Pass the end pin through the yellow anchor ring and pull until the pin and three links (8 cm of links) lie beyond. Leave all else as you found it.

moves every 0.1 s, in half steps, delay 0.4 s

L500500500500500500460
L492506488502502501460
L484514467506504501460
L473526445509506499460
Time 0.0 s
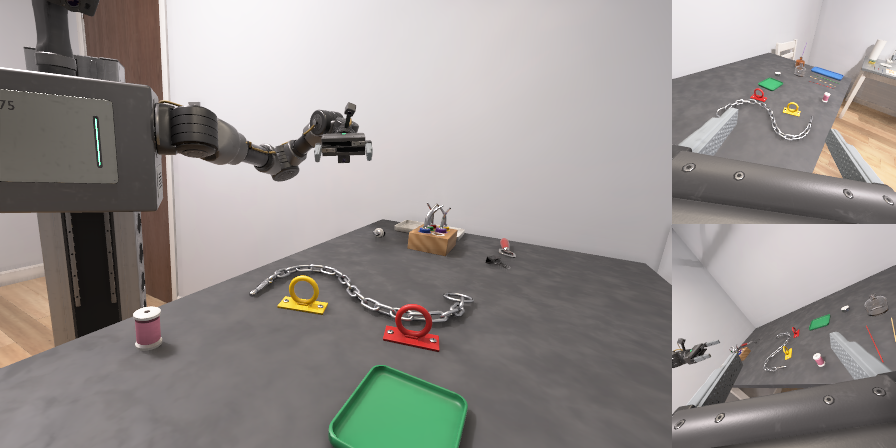C513 R392498342600507497495535406110e274520314 L504504445499529404401509503110e453515539

L466534427513508501460
L459542417514510502460
L457546412515512500460
L454550409515512500474e564492462
L454552409515512500500e572490453
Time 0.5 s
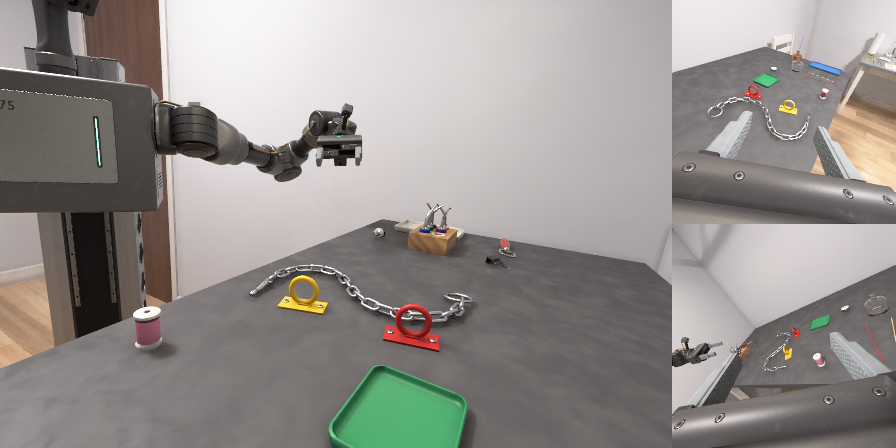C513 R392498342600507497495535406110e274520314 L500508437497533406401509507070e456515538

L456552409517512501500
L457554412517512501500
L457558412517512501500
L456560414515512500500
L458562415515510500500
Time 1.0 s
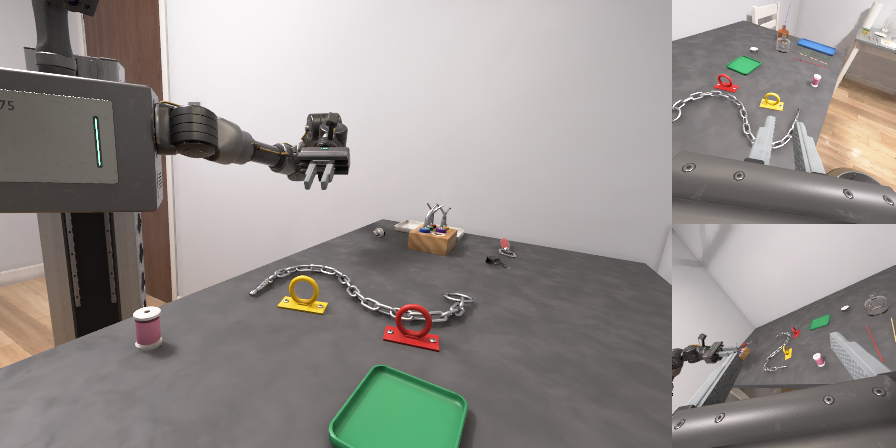C513 R392498342600507497495535406110e274520314 L489520415487546412402507518023e470513529

L460564420515510500500
L467560429514510502500
L472554443513508501500
L478544456509506499500
L485532470506504501500
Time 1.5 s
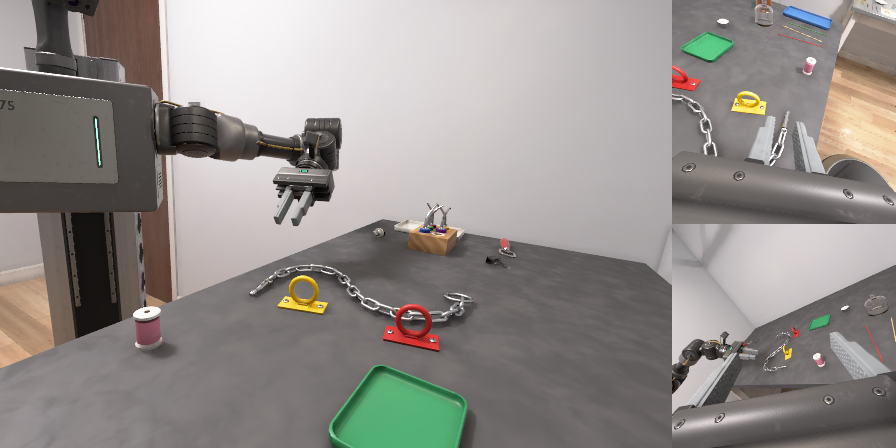C513 R392498342600507497495535406110e274520314 L478535393478558421404503529023e489504512

L493520482504502500500
hold
hold
hold
hold
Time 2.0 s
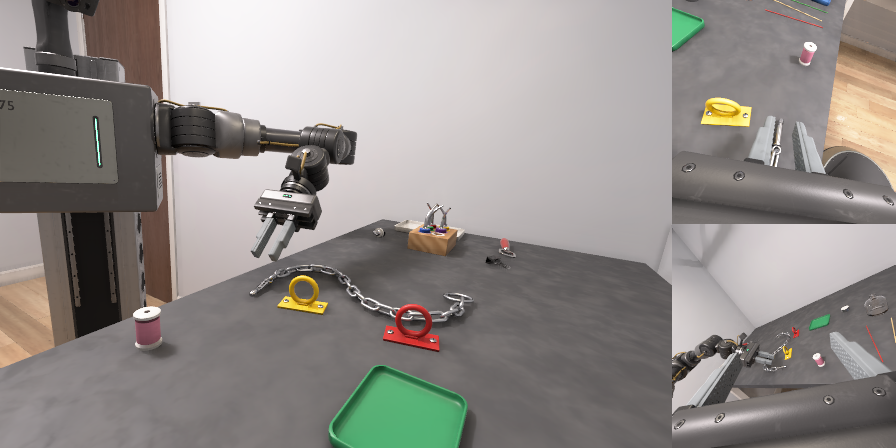C513 R392498342600507497495535406110e274520314 L472546381473564428406500535023e501498493

L499510497505500498500
L497524497510500496500
L498536495516498494500
L499540497518498494500
L499538497515498496500
L498534499510500496500
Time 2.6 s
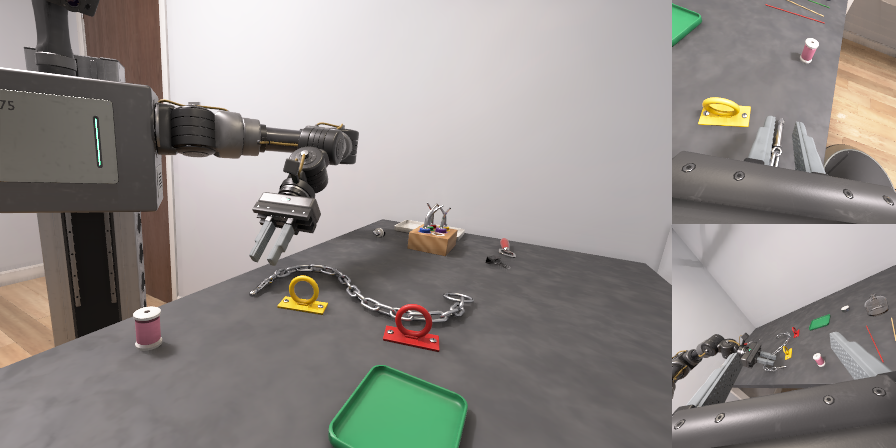C513 R392497342600507497495535406110e274520314 L472548380474566430406500535023e502497491

L498526499505500498500
L500516500
L500508500
hold
hold
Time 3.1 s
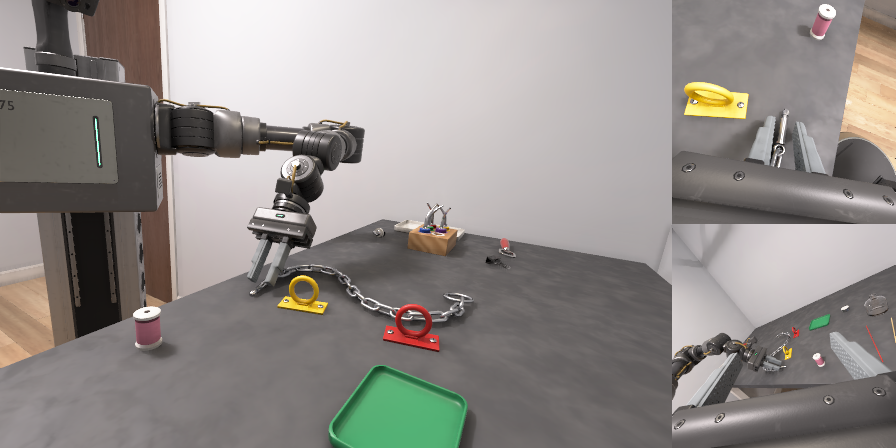C513 R392498342600507497495535406110e274520314 L472557379477575438406500534023e505496482

hold
L500500500500500500477
hold
hold
hold
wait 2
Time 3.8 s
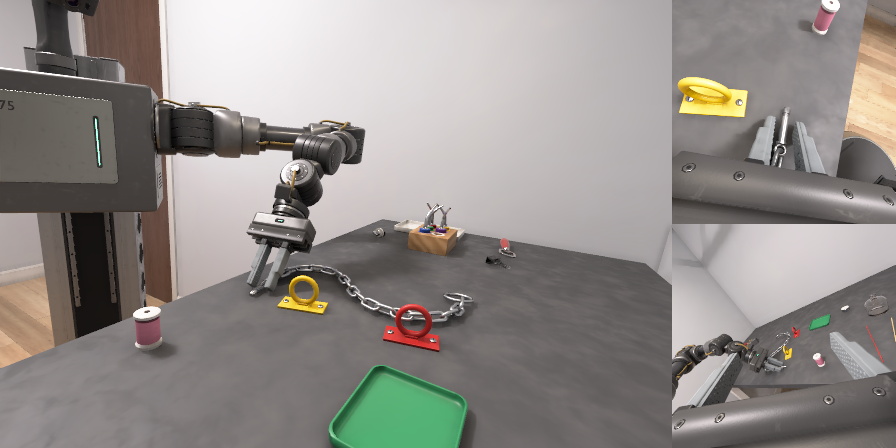C513 R392498342600507497495535406110e274520314 L472559379478575438406500534023e506496481

L502494501
L504484502
L511472505497498501500
L523464508490494502500
L540466513485492504500
L556474517481490505500
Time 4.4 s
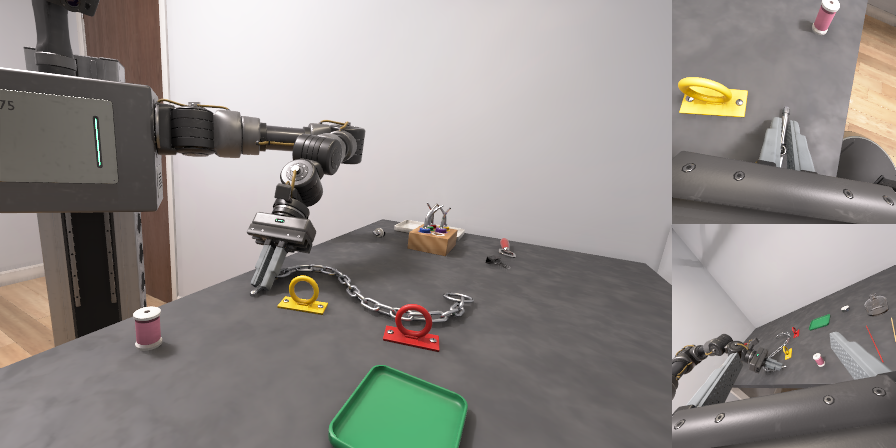C513 R392498342600507497495535406110e274520314 L472559379478575438406500534008e505496481

L567486516478488506500e469522567
L571498511478488506500e470526555
L562506496481490505500e484516532
L545514482483492504500
L525520476488492503500
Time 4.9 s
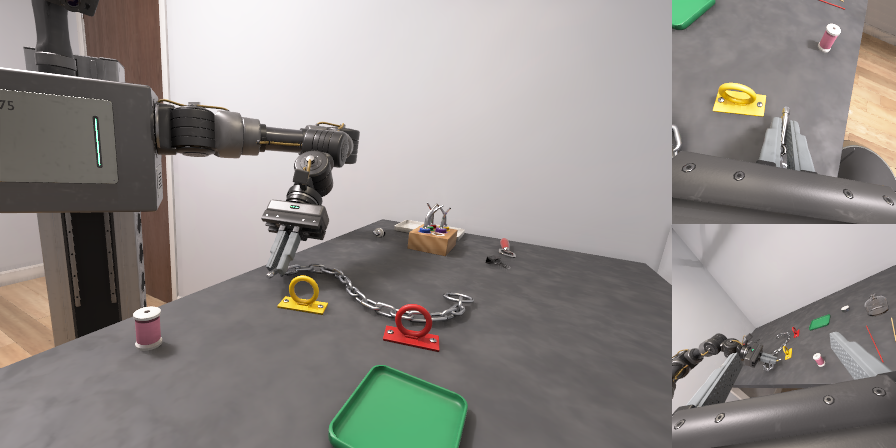C513 R392497342600507497495535406110e274520314 L479551382479569431404500529008e502497491

L511514474490494502500
L502508481
hold
L499500497
hold
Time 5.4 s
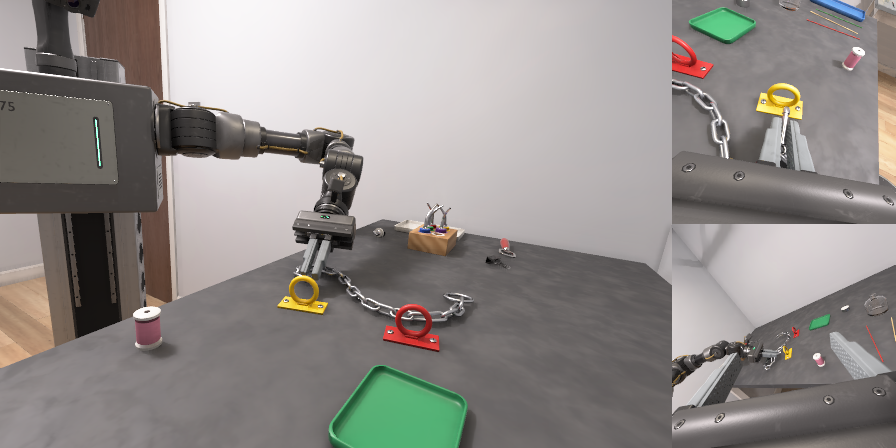C513 R392498342600507497495535406110e274520313 L493553380482556419402500521008e499500497

L499500502498500499500
hold
hold
hold
L498502490
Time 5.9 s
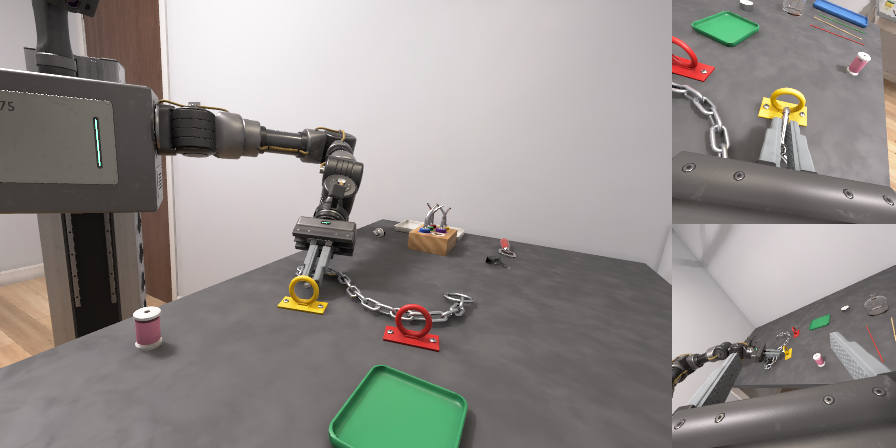C513 R392498342600507497495535406110e274520313 L493554378483554418402500520008e500500496

L496504483502500501500
L495506476
L495506476
L496506479
L496506483
L497504488
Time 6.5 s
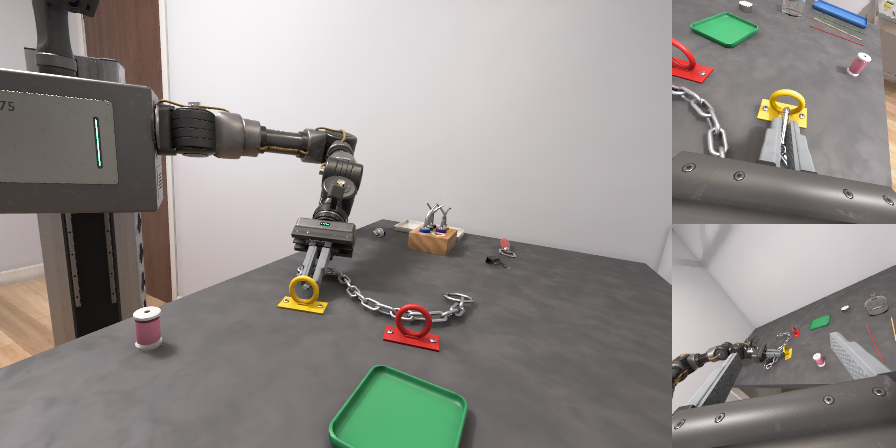C513 R392497342600507497495535406110e274520313 L492555376483554418402500520008e501500494

L498502490
hold
hold
hold
L500500500500500500510
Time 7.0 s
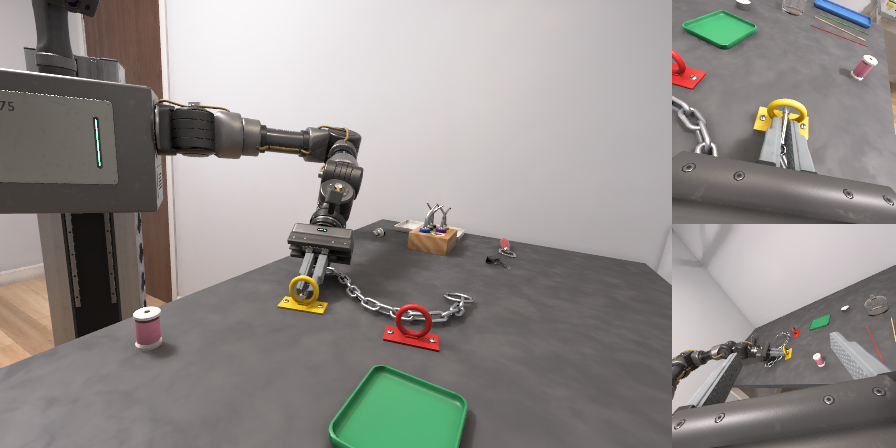C513 R392498342600507497495535406110e274520313 L491557371483554418402499520008e503499488

L500500500500500500504
hold
hold
hold
hold
hold
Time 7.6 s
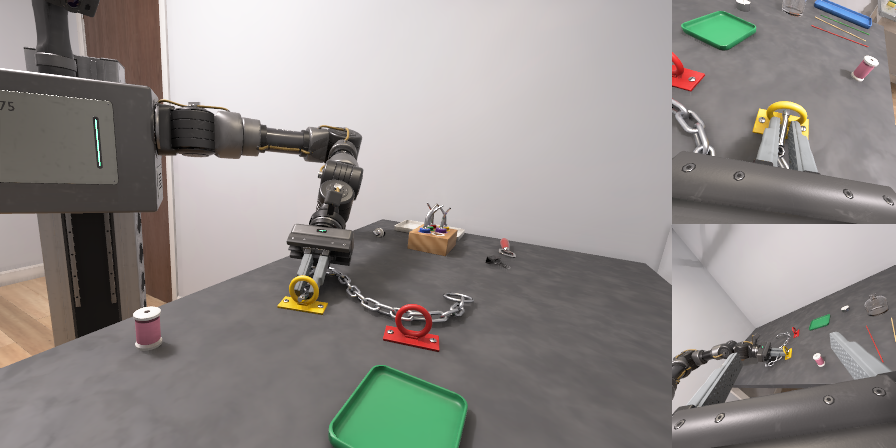C513 R392498342600507497495535406110e274520313 L491557371483554418402500520012e503499488

L499492506506498496519
L502482512512496492500
L501474513520494484500
L502472510526492479500
L500470504532490477500
L500468500534488476500
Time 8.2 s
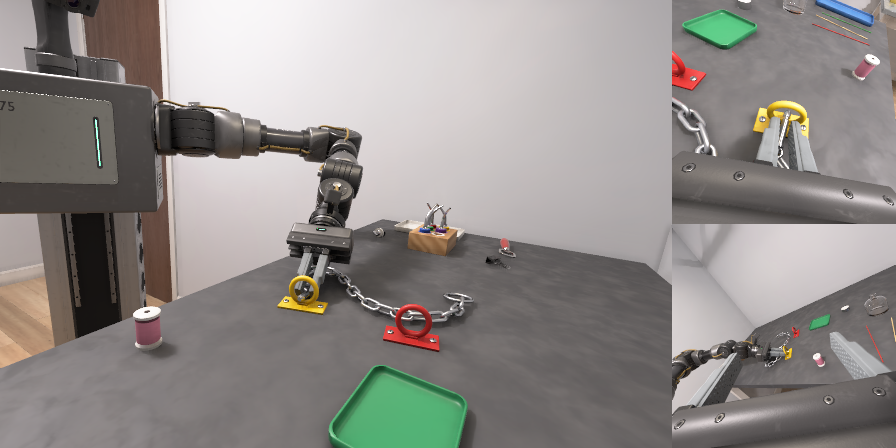C513 R392498342600507497495535406110e274520313 L492556371485557419402501519013e503499488

L498468495533488475500e522448407
L498470490533490475500e518430390
L496472483533490475500e512422375
L495476481534488476500e501416361
L493484475534488476500e485408352
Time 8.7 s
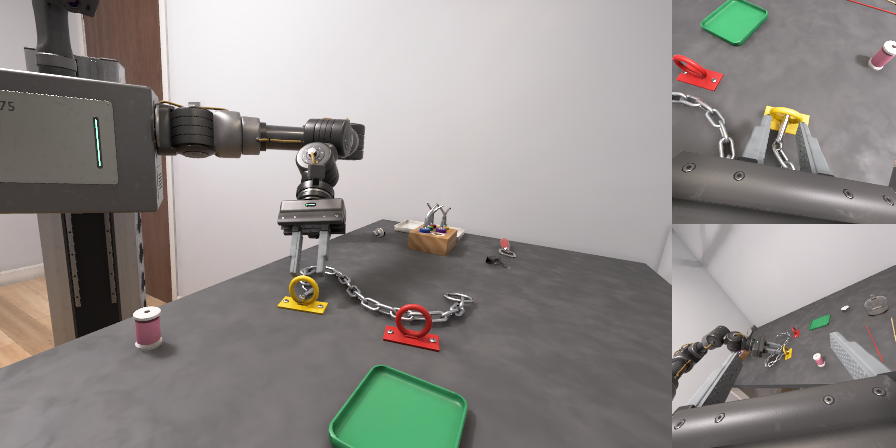C513 R392498342600507497495535406110e274520313 L492549373503575434402515513031e506494480

L493490471533488475500e466396351
L491498470533488473500e449398345
L490508472533488473500e432406347
L492518479533488475500e420422355
L494524484532488477500e412438365
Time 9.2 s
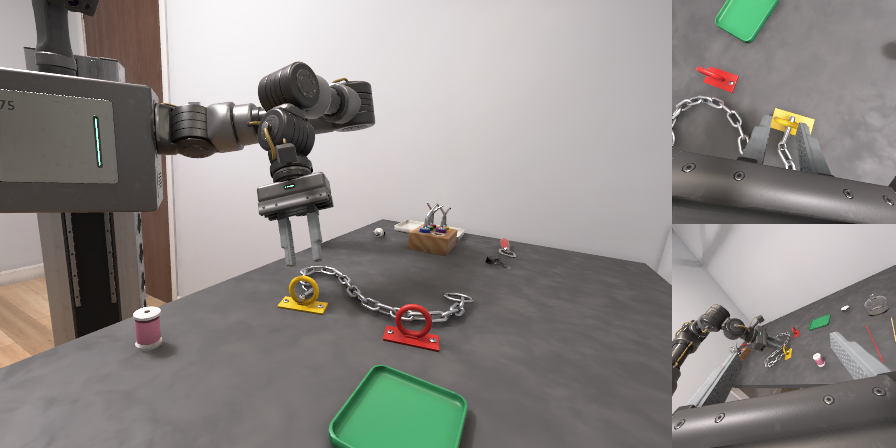C513 R392498342600507497495535406110e274520314 L491543369525587458406532511031e507476451

L495528491532488477500e411462373
L497528497532490477500e420488387
L497522501526492481500e437502414
L497516503519494486500e452504440
L498508504e472502469
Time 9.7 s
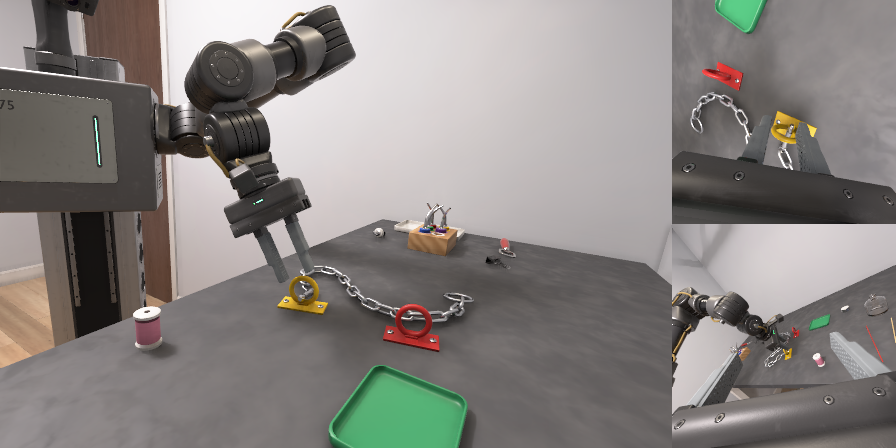C513 R392498342600507497495535406110e274520314 L489546363547587486414549512031e490455415

hold
L500500500500500500500
hold
L500500500
L501502503500500500486
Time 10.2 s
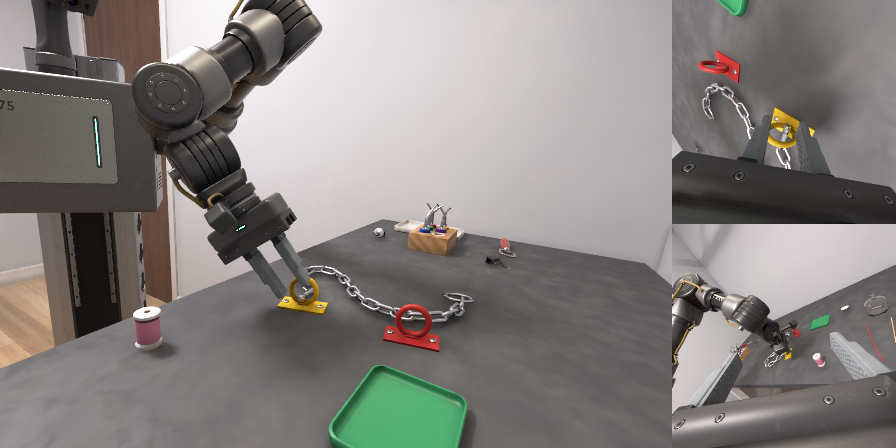C513 R392498342600507497495535406110e274520314 L488551363558581503419557517031e475454395

L504508506
L507514509
L509518508498500499500
L509518508
L508516506
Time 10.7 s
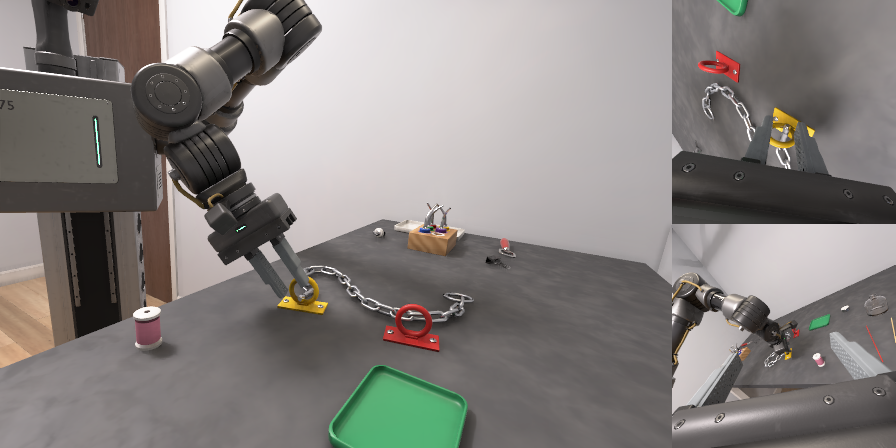C513 R392498342600507497495535406110e274520314 L488551363558581503419557517020e475453395

L507514503
L506510502
L504506502
hold
L500502500
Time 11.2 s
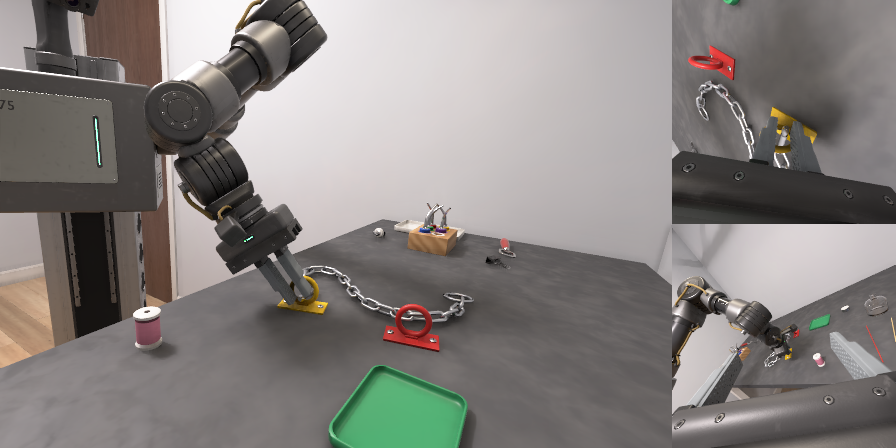C513 R392498342600507497495535406110e274520314 L491555365558581502420557516017e477456395

hold
hold
hold
L500500500500500500482
hold
hold
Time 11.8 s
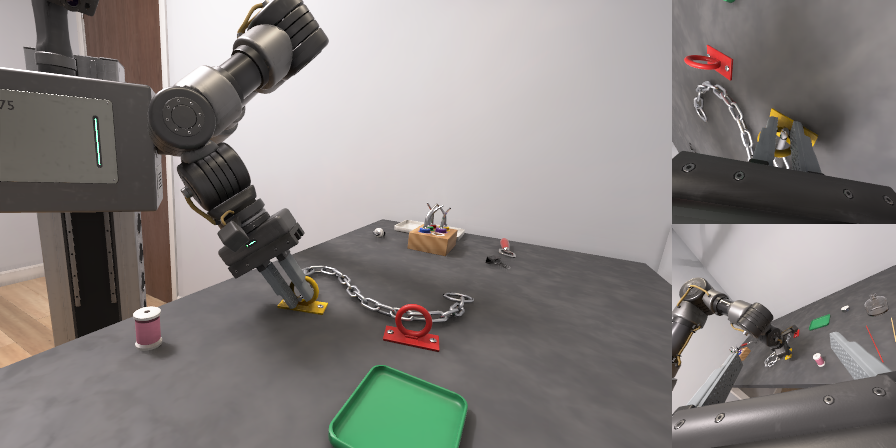C513 R392498342600507497495535406110e274520314 L491556365558581502420557516017e478458395

hold
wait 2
L499496493
L496492483
L493488471
L492488462
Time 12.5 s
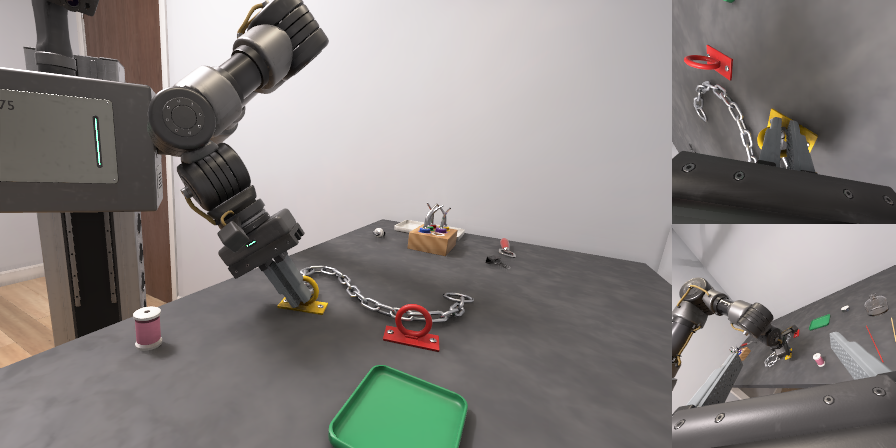C513 R392498342600507497495535406110e274520314 L491557365558581502420557516008e478458395

L490488452
L489490445
L487492438501500503500
L485496433504500506500
L483502432507498509500
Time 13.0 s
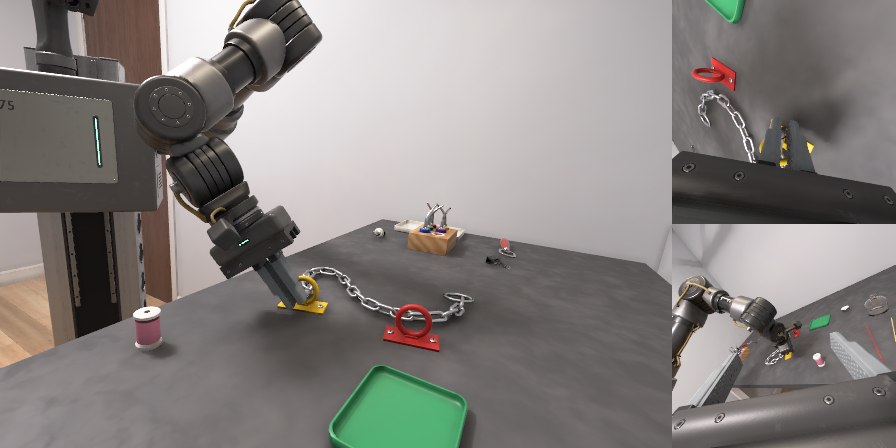C513 R392498342600507497495535406110e274520314 L490554359558581502420557516008e476457393

L484504435506498511500
L487506438506498511500
L487510444506498511500
L489514454505498509500
L492514464504498506500
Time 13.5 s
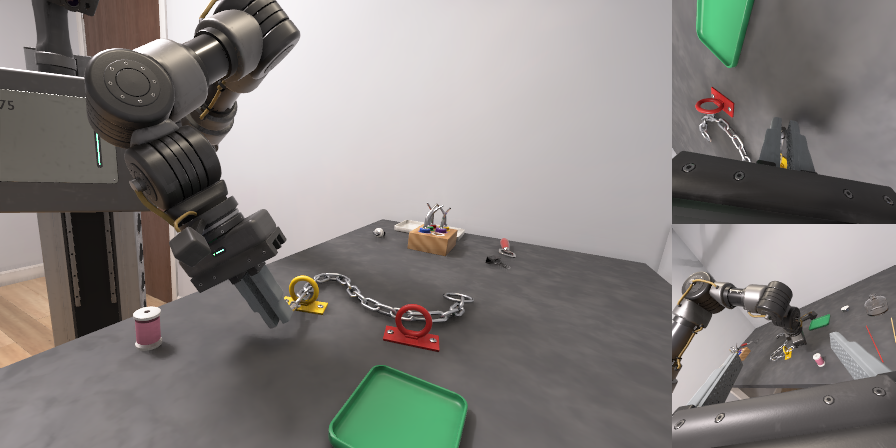C513 R392498342600507497495535406110e274520314 L486554343554584506417553517008e468460385

L494512473503500503500
L496510483
L498506490
hold
hold
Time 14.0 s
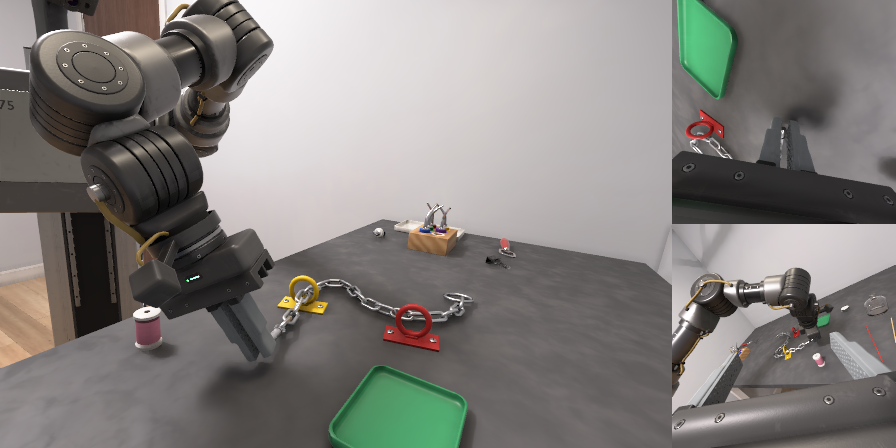C513 R392498342600507497495535406110e274520314 L484556332547587511413545518008e460466376

hold
L500500500500500500513
hold
hold
hold
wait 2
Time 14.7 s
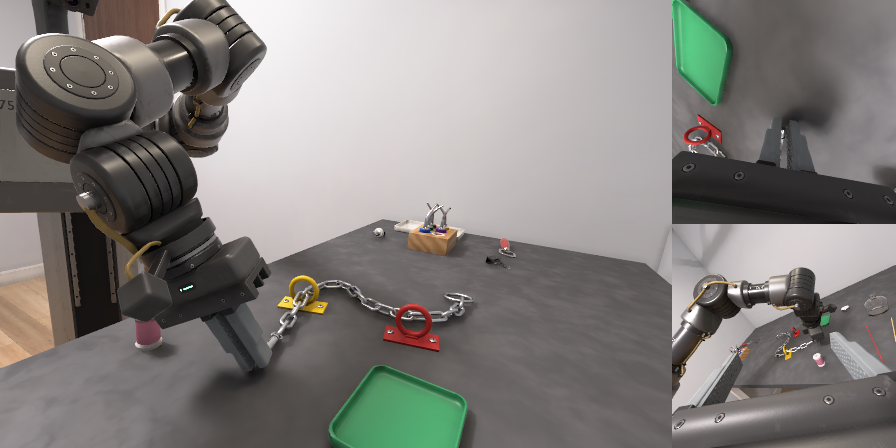C513 R392498342600507497495535406110e274520314 L483558329547588511412545518008e458469374

L498494499
L494482498
L488466497
L484452497
L484440496e480458507
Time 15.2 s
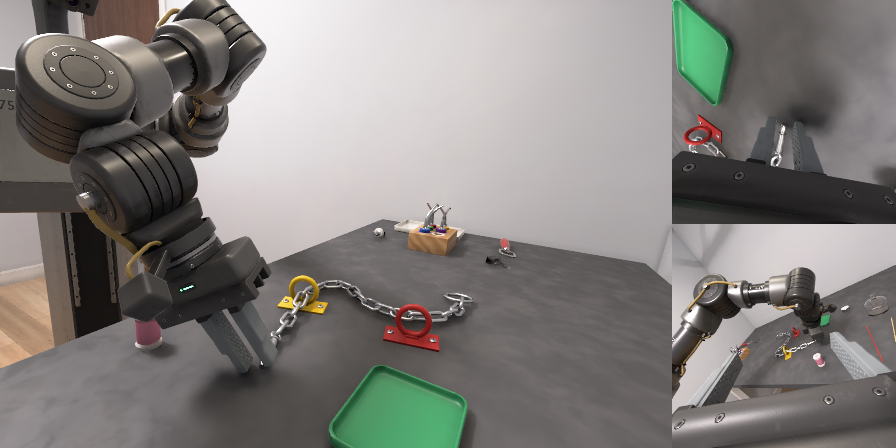C513 R392498342600507497495535406110e274520314 L483558329547587511412545518021e457469374

L484430496
L486428496
L486432496e470452509
L490444498e471458507
L494456499e476468505
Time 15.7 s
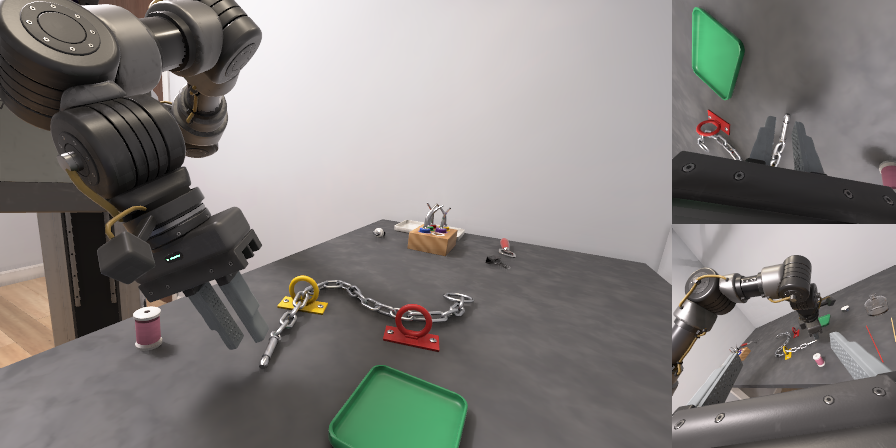C513 R392498342600507497495535406110e274520314 L481550329547588511412545518021e455463375

L496472500
L500486500
hold
hold
hold
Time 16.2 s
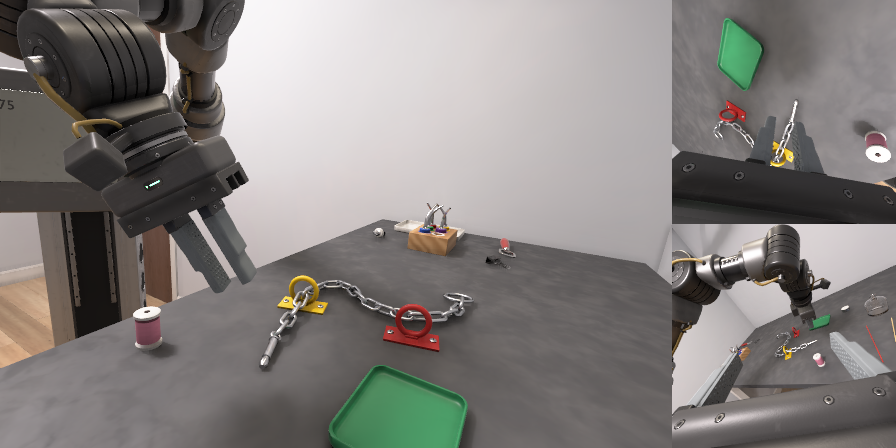C513 R392497342600507497495535406110e274520314 L477534328547588511412545518021e449452377

hold
hold
hold
hold
hold
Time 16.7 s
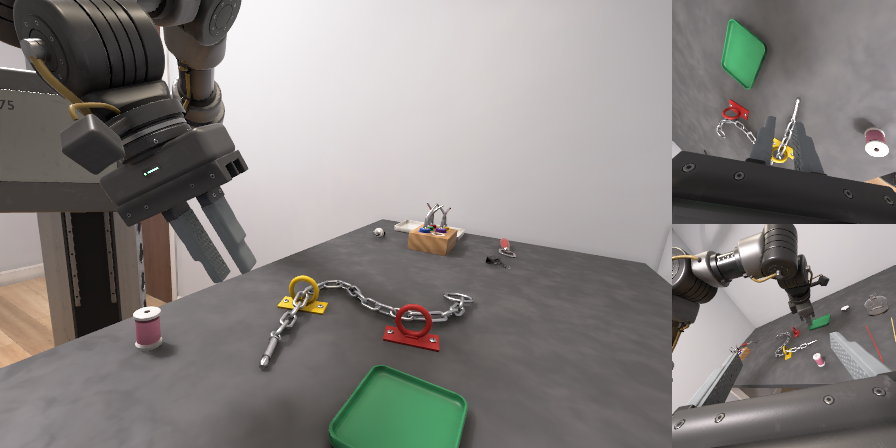C513 R392498342600507497495535406110e274520314 L477532328547588512412545518021e448451378

hold
hold
hold
hold
hold
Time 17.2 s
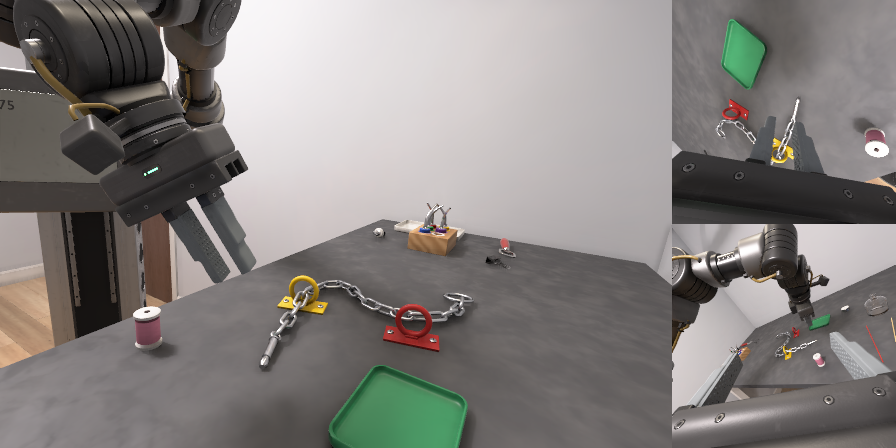C513 R392498342600507497495535406110e274520314 L477532328547587512412545518021e448451378

done
